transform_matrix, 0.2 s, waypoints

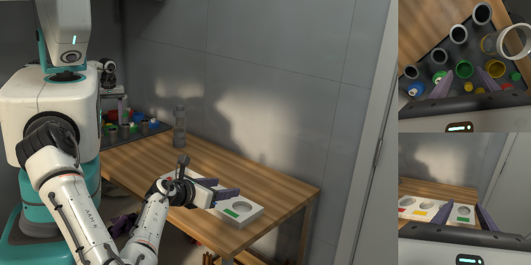R 488 -64 979, 79 53 -31, 56 -83 0, 68. L 166 674 916, 0 0 -100, -100 -7 0, 74. Camera 187 -981 1547, 21 90 -38, 98 -22 4
right matrix: 0.253 0.558 0.790 0.488 0.173 -0.830 0.531 -0.064 0.952 0.002 -0.306 0.979; gripper: 0.068
left matrix: 0.069 -0.998 0.001 0.166 -0.998 -0.069 0.002 0.674 -0.002 -0.001 -1.000 0.916; gripper: 0.074

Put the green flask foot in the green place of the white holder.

right matrix: 0.253 0.558 0.790 0.488 0.173 -0.830 0.531 -0.064 0.952 0.002 -0.306 0.980
left matrix: 0.070 -0.998 0.003 0.166 -0.998 -0.070 0.002 0.673 -0.002 -0.003 -1.000 0.900
